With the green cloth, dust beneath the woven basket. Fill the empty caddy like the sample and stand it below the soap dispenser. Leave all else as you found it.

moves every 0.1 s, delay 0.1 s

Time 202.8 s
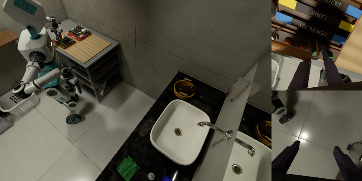C552 R371746434500600500592500461087e310693392 L254773652498599483599500489030e193690625

L500455500e500497498
L500466500e500499500
L500479499
L500490500
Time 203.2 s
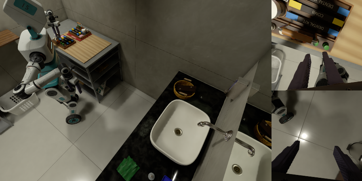C552 R371746434500600500592500461087e310693392 L254755651498599484599500489030e192690623

L500497500
hold
hold
B500500501
B500500509
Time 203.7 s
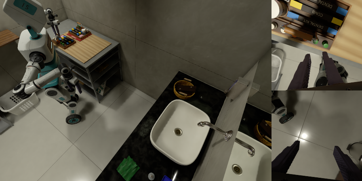C552 R371746434500600500592500462087e310693392 L254752651498599483599500490030e192689623

B500500523
R501500501 L499500500 B500500538
L499500500500499500500 B500500551
L499500500 B500500561
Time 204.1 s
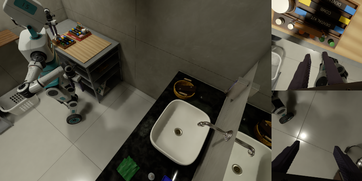C552 R376746441500600500595500468087e318693395 L246752650499599483600500496030e185689618

R500500501 B500500567
B500500568
B500500566
B500500560
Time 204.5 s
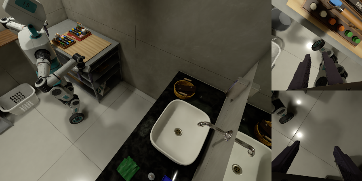C552 R390746465499600500599501487087e342693408 L220752644503599483599500517030e168689600

B500500549
R500500499 B500500536
B500500521
R500500499 L501500500
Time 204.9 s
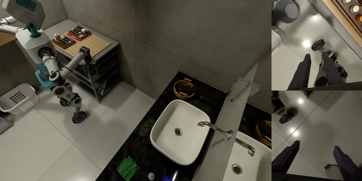C552 R397746484499600500600501502087e359693422 L202752635506599484595500532030e157689584

R500500499 L501500501
hold
L500500500
hold
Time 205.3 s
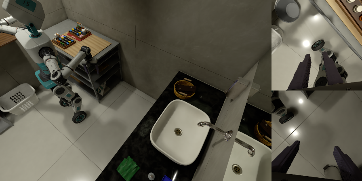C552 R398746486500600500600500504087e360693422 L201752635506599484595500533030e156689583

hold
L502493501500499499500
L506486504501498498505
L521485515503492494500
L536487526504485489509
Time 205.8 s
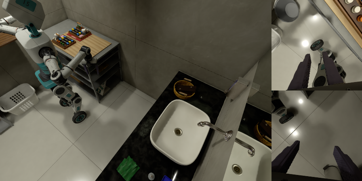C552 R398746486500600500600500504087e360693422 L202749635507599485594498534030e156689583

L545492534506481486500e502510518
L548496537508480485505e502513516
L549498538510480485500
L549500538510479486504
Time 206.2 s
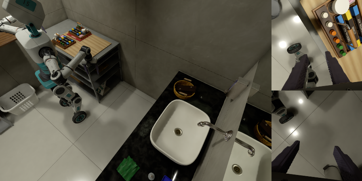C552 R398746486500600500600500504087e360693422 L220745649528596498580478556044e157692591

L545505536510480487500
L538512532510484489500e502505509
L522515519507490494500
L508515506
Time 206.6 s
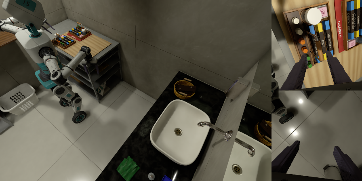C552 R398746486500600500600500504087e360693422 L240748664543588521555456571048e159694596

L501510501501499499500
hold
L499501500
hold
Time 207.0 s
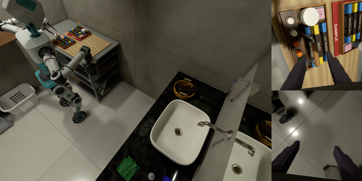C552 R398746486500600500600500504087e360693422 L242752666544586525551453572048e159694597

hold
hold
L502507502
L504515504
L508522506
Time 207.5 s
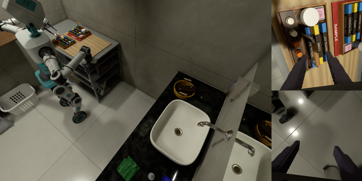C552 R398746486500600500600500504087e360693422 L242753666544586525551453572048e159694597

L512525507
L511523506
L508517505
L504508503
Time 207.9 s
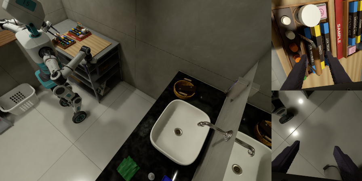C552 R398746486500600500600500504087e360693422 L246763669544586525552453572048e161693603

L501502501
hold
L500500499500500500460
L500500499500500500460
L500500500500500500460
hold
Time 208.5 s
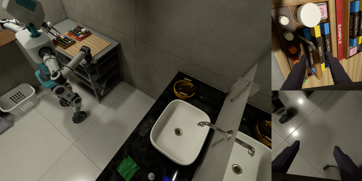C552 R398746486500600500600500504087e360693422 L247765670544586525552453572048e162693605

hold
L500500500500500500467
hold
hold
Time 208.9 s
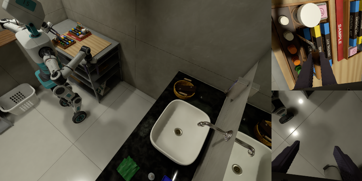C552 R398746486500600500600500504087e360693422 L247766670544586525552453572015e162693605

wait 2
L500494500e499505498
L500487500e499505498
L501475500
L501466500
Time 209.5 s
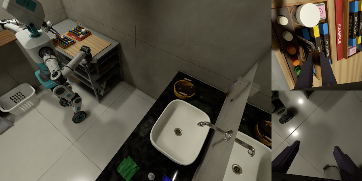C552 R398746486500600500600500504087e360693422 L247762670543587524552454572015e162695604

L500457500
L500452500
L499451500501500500500
L500452500e504503508
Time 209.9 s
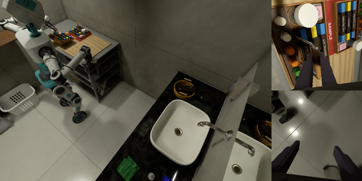C552 R398746486500600500600500504087e360692422 L247745670543587524552454572015e161694604

L503453500e506505513
L509454499e509502518
L520459496501501499500e514502526
L533468492500502499500
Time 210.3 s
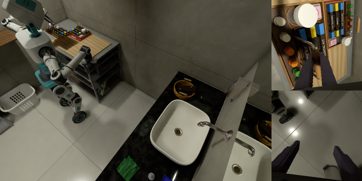C552 R398746486500600500600500504087e360693422 L250725669543587525552454572015e164695610

L544480491501502499500
L550491490501503499500
L551496489501503499500
L551497488500503499500
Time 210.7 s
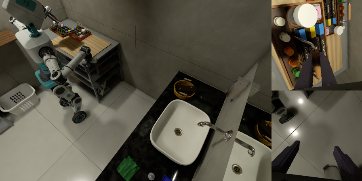C552 R398746486500600500600500504087e360693422 L269718665544587524554453570015e175696625

L551498488500503499500
L551497489500503499500
L550497488500503500500
L548497489500503499500
